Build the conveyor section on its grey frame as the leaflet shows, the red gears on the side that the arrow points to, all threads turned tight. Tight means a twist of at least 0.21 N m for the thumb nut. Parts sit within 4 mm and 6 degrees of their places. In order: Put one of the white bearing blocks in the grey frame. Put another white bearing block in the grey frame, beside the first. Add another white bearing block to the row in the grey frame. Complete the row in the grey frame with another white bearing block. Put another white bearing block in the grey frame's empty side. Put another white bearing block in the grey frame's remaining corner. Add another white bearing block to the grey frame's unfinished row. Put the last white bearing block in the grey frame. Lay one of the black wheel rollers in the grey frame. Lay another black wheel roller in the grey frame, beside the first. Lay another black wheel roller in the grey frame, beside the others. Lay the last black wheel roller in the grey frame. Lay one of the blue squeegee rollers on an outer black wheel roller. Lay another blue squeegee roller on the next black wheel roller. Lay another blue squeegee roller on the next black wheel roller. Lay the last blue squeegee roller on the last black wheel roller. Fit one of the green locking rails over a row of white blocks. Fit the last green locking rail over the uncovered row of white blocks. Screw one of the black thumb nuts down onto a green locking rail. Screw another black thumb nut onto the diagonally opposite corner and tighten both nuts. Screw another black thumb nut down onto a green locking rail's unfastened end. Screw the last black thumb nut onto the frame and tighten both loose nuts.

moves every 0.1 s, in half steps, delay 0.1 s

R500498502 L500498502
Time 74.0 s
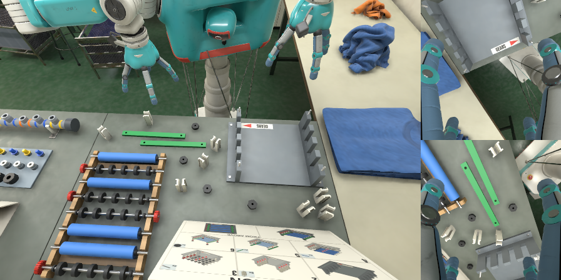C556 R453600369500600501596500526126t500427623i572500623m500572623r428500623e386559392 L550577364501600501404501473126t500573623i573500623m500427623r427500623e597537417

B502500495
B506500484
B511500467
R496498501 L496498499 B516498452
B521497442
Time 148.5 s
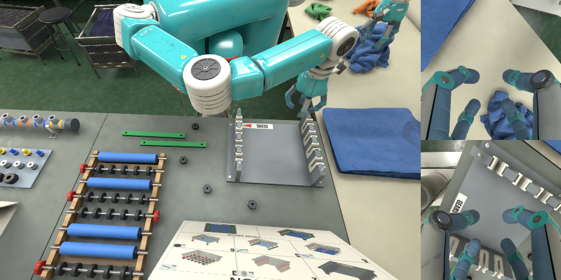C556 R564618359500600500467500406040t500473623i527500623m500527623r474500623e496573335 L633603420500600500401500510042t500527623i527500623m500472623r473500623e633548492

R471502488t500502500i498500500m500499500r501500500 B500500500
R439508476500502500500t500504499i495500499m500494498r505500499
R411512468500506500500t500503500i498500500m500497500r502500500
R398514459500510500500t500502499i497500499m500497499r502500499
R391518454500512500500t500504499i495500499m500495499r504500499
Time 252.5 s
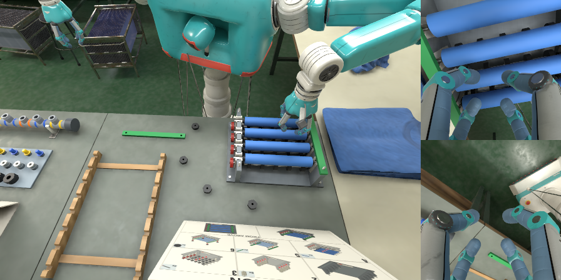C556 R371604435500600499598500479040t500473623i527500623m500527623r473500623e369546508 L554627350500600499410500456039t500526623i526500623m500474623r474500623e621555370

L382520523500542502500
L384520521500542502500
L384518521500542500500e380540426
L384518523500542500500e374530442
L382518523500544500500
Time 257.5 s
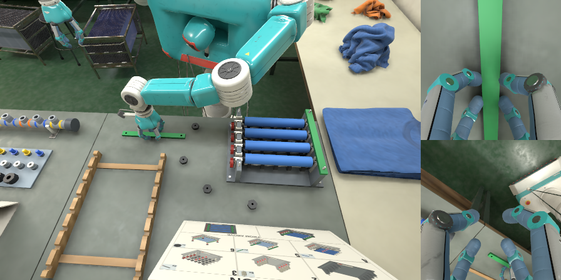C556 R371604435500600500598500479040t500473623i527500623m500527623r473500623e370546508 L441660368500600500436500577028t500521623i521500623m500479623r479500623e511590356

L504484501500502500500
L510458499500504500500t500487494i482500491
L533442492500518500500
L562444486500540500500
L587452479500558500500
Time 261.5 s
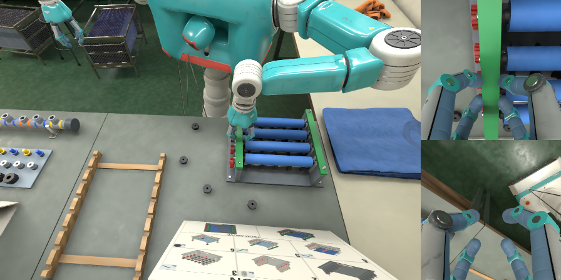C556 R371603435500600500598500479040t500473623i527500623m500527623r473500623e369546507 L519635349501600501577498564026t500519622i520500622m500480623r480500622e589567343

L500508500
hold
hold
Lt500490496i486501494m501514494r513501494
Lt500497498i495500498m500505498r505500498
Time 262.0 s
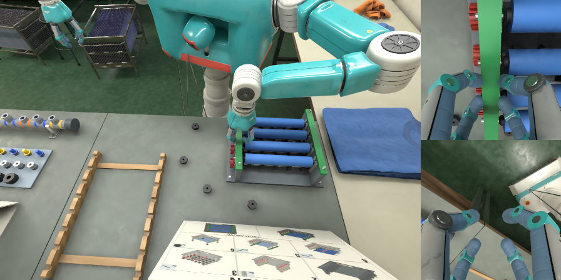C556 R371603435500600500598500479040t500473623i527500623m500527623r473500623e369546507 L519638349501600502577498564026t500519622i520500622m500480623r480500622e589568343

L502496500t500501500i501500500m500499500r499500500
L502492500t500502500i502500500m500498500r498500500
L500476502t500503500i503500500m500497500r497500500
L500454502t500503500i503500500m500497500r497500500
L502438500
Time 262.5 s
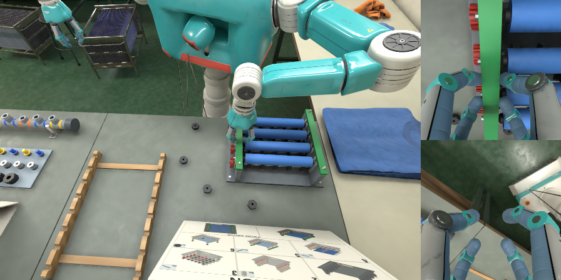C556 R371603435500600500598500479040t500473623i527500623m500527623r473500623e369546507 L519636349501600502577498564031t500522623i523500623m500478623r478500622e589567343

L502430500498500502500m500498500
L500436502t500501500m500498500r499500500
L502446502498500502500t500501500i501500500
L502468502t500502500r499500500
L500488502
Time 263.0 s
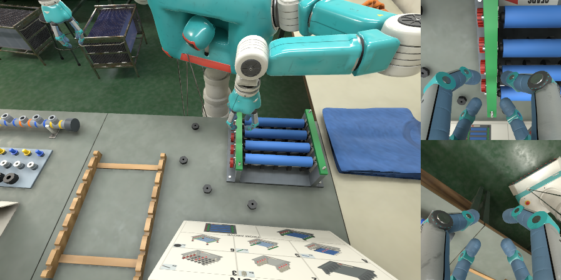C556 R371603435500600500598500479040t500473623i527500623m500527623r473500623e369546507 L519620349500600500577500564037t500525623i525500623m500474623r475500623e591559345

L500496500
L500498500
hold
hold
hold
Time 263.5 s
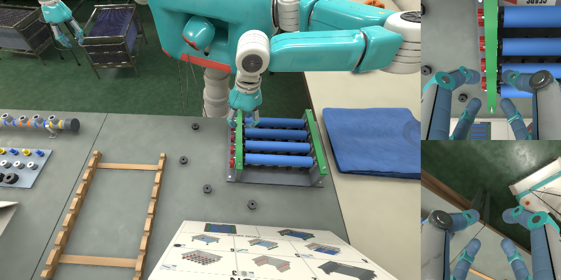C556 R371603435500600500598500479040t500473623i527500623m500527623r473500623e369546507 L519618349500600500577500564039t500526623i526500623m500474623r475500623e591559345

hold
L502500500
hold
hold
hold
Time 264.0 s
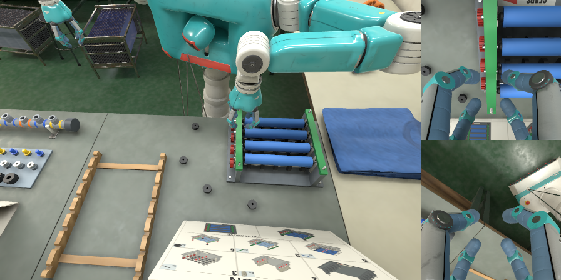C556 R371603435500600500598500479040t500473623i527500623m500527623r473500623e369546507 L520619349500600500577500564039t500526623i526500623m500474623r475500623e591559345

L500496502 B501500503
B502500513
B504500529
R502498500 B506501544
L502500500 B507502554
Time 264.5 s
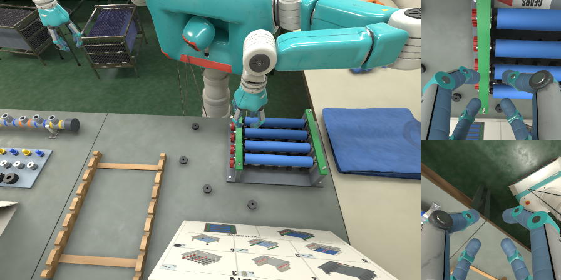C556 R372603427500600500599500484040t500473623i527500623m500527623r473500623e367546501 L524618349500600500573501568039t500526623i526500623m500474623r475500623e595559348

R501498496 L502500498 B508503562
B510505567
B511507567
R502498498 B510509561
B509510554
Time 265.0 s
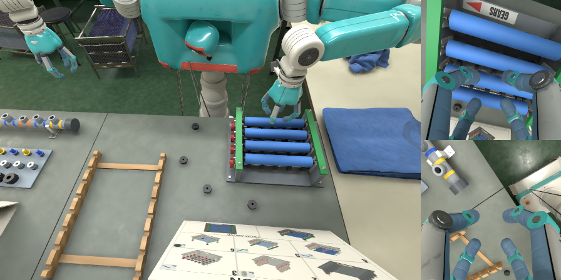C556 R380603388500600500599500511040t500473623i527500623m500527623r473500623e356546461 L548619354500600500553500585039t500526623i526500623m500474623r475500623e616559370

B508513546
B506515535
R500498502 B504516524
B502517513
hold
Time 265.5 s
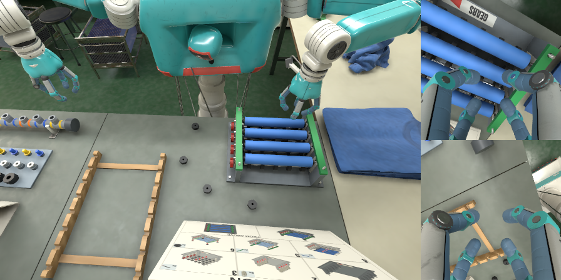C556 R389604367500600500597500526040t500473623i527500623m500527623r473500623e354546431 L560619358500600500539500592039t500526623i526500623m500474623r475500623e626559388

hold
R500498502
hold
hold
hold
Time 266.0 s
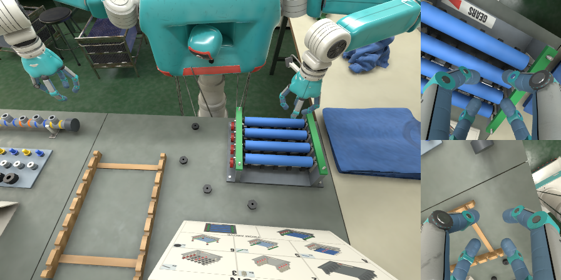C556 R389604368500600500597500526040t500473623i527500623m500527623r473500623e354546431 L560619359500600500539500592039t500526623i526500623m500474623r475500623e626559388

hold
hold
hold
hold
L471504494500490500500t500499500i498500500m500503499r501500500 B500500500
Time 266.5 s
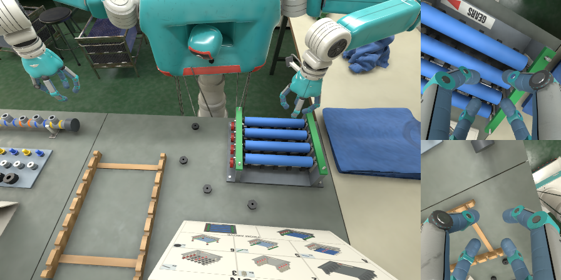C556 R389604367500600500596500526040t500473623i527500623m500527623r473500623e354546430 L561619359500600500539500592039t500526623i526500623m500474623r475500623e626559389

L437512488500474500500t500494498i491500497m500509497r508500498
L413516485500448500500t500498499i497500499m500504499r503500499
R498498502 L398520479502424500500t500500501i502500501m500498501r499500501
L392522476502412500500
L390520478500410502500e399512437
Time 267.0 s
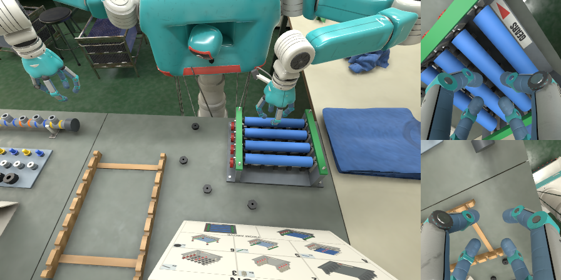C556 R389604367500600500596500527040t500473623i527500623m500527623r473500623e354546430 L541623355500600500494500600033t500524623i523500622m500477622r477500622e612563375

L390520480500408502500e398510447
L392522478500406502500e395512456
L392522478500408500500
R500496502 L392520478500408500500
L392520478500408502500
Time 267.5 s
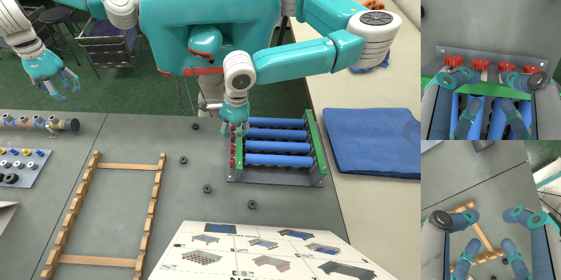C556 R389604367500600500596500527040t500473623i527500623m500527623r473500623e354546430 L511630348501600500420500560037t500525623i525500623m500475623r475500623e583566361

L392522478500408502500
L392522478500408500500
L396524481500410500500
L406530482500422502500
L421538484498438502500
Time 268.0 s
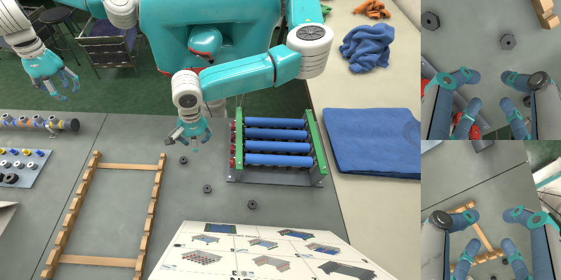C556 R389604367500600500596500526040t500473623i527500623m500527623r473500623e354546431 L481637342501600501402501479037t500525623i525500623m500475623r475500623e552572360

R502498500 L453544490498464500500
L480542495
L496526499498498502500
R500496500
hold
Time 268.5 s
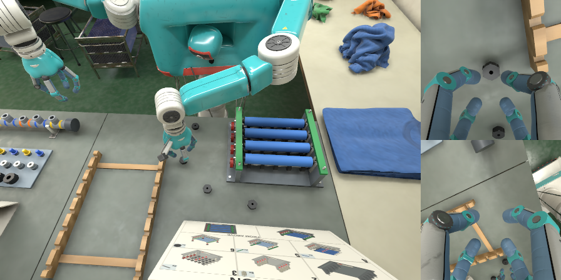C556 R389604367500600500596500526040t500473623i527500623m500527623r473500623e354546431 L472647339500600500409500458037t500525623i525500623m500475623r475500623e538579364

L502496500500500500500
L502500500
L500514500502500500500
L498530500
L498544500
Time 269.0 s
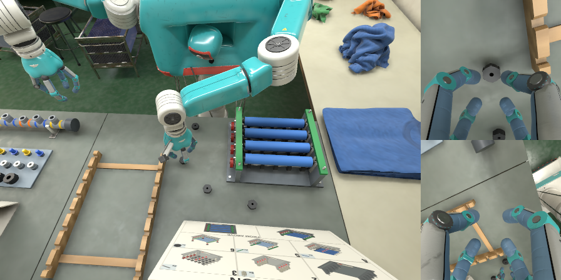C556 R389603367500600500596500526040t500473623i527500623m500527623r473500623e354546430 L472649339500600500409500458037t500525623i525500623m500475623r475500623e538580364

L500548502
L500536502
L500522502
L500510500
hold
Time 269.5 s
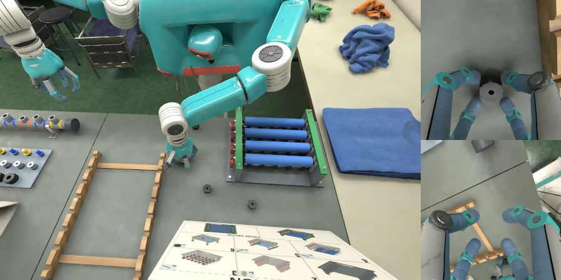C556 R389603367500600500596500526040t500473623i527500623m500527623r473500623e354546430 L472659339500600501409500458037t500525623i525500623m500475623r475500623e536586365

hold
hold
hold
hold
hold
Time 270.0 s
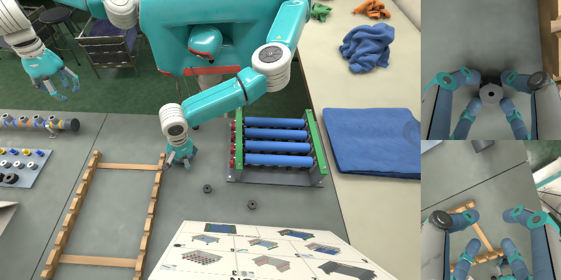C556 R389603367500600500596500526040t500473623i527500623m500527623r473500623e354546430 L472659339500600501409500458037t500525623i525500623m500475623r475500623e536587365

L500494500
hold
hold
L502498502
Rt500501500i498500500m500498500r501500500 Lt500495500i495500500m500504500r504500500
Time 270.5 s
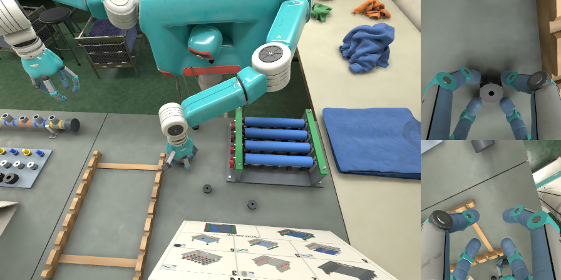C556 R389603367500600500596500526040t500473623i527500623m500527623r473500623e354546430 L472659339500600501409500458037t500525623i525500623m500475623r475500623e536586365

Rt500505498i493500498m500493498r507500498 Lt500494500m500505500r505500500
Rt500501500i499500500m500499500r501500500 Lt500494500i494500500m500505500r505500500
Ri499500500r501500500 Lt500494500i494500500m500505500r505500500
Rt500499501i502500501 Lt500499500i494500500m500501500r506500500
Ri501500500m500501500 Li494500499r501500499
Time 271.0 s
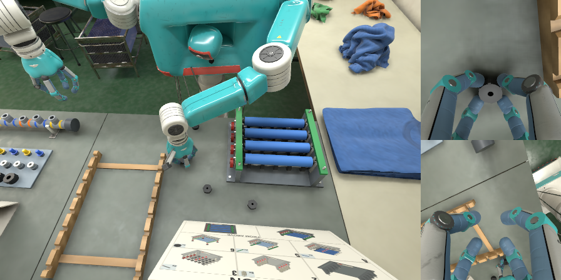C556 R389603367500600500596500526036t500475623i525500623m500525623r475500623e354546430 L472659339500600501409500458027t500519624i519500624m500479624r480500624e536586365

Lt500494497i495500497m500507497r506500497
Lt500488495i488500494m500515494r513500494
Lt500484492i482500490m500521490r520500490
Lt500488495i487500494m500515493r515500493
L500492502r515500493
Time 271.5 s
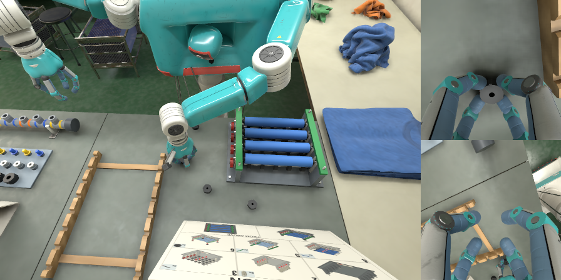C556 R389603367500600500596500526036t500475623i525500623m500525623r475500623e354546430 L472659339500600501409500458024t500518623i516500622m500481623r481500623e536586365

L500468502i490500495
R506500499 L500438500r517500492
R528510487500496500500 L500412500
R554520473500490500500 L506398503500496500500
R576530459500480500500 L535408511500482500500
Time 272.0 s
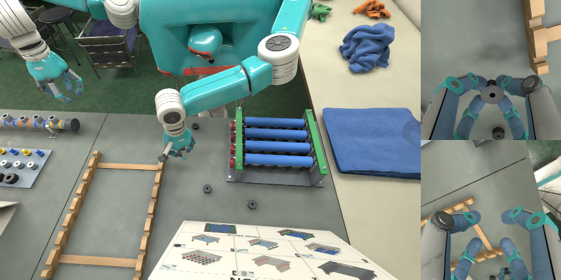C556 R394605365500600500596500529036t500475623i525500623m500525623r475500623e353548427 L472644339500600500410500457023t500517623i515500622m500481623r480500623e538579364

R593536449500470500500 L568428521502464500500m499514494
R604540445500464500500 L595454526502442500500t500488494i488500494m498516493r519500491
R606542445500460500500 L607478530502424498500t500486493i486500493m498518491r521500489
R606542445498458500500e560562377 L614490535502414498500t500485492i485500492m498520490r522500488
R606542445498460500500e575550389 L614492537502412500500m498519490r522500489
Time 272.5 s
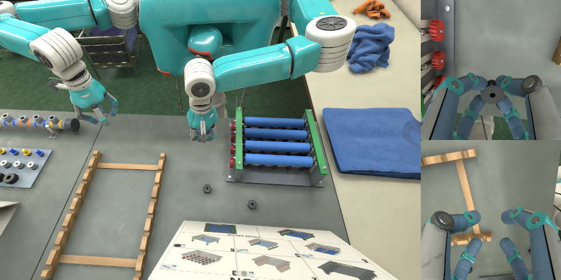C556 R420617351500600501582500557036t500475623i525500623m500525623r475500623e358567394 L494631345500600500441500419022t500517623i515500622m500481623r480500623e561567359

R608542445498460500500 L614492535502412500500m498519490
R608542445500460500500 L614492535502412498500m498519490
R606542443500458500500 L614492535502410498500m497519490
R606542445498458500500 L614492535502412500500m497519490r522500488
R608542445498460500500 L614492535502412500500t499487493m497519490
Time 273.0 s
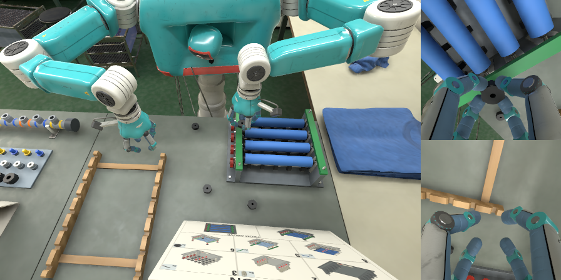C556 R449629335500600501554500584036t500475623i525500623m500525623r475500623e382580368 L525628355500600499520499402022t500516623i514500622m500481623r480500624e592562364

R606542445498460500500 L614492535502414498500t499487493m497519490
R606542445498460500500 L615490533502414498500t499487493m496519490e597478575
R604540447498460498500 L613490533502414500500t499487493m496519490r523500488e595476589
R593536451498466498500 L613490535502412500500t499487493i487500493m496519490
R580532456498474500500 L611492534502416500500t499487493m496519490
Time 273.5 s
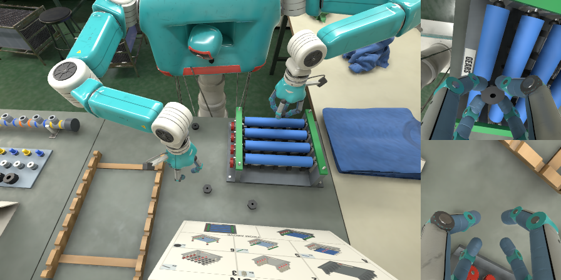C556 R478641320500600500519500598036t500475623i525500623m500525623r475500623e412586355 L556627364499600500586500448022t500516623i514500622m500481623r480500623e621557384

R563524464498482500500 L599490531500430500500t499487493m496519490
R545518478 L585492527500446498500t499489495i490500496m496516492r520500490
R522508487 L566492521500466498500t499491496i494500498m496514494r518500492
R507500495 L549494514500484500500t499491496m496514494
L525496507t499490496i493500497m495513494
